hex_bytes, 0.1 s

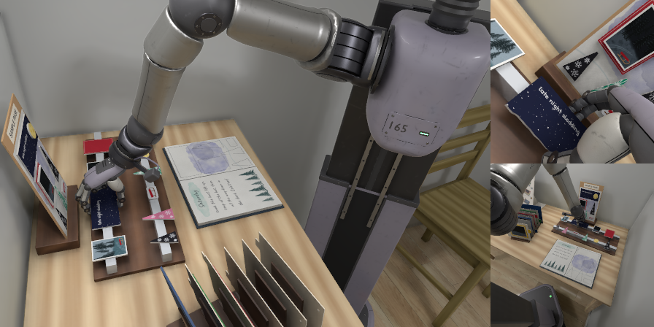R -239 588 577, 0 100 -1, -94 -1 -35, 47, tips 13 8 104, 20 68 105, 5 67 105, -8 35 47. Base. Camera 623, 7 61 79, 99 -11 0

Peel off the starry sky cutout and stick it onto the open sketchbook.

8008008008008008009A3800800800800800800800800800800800800800800800
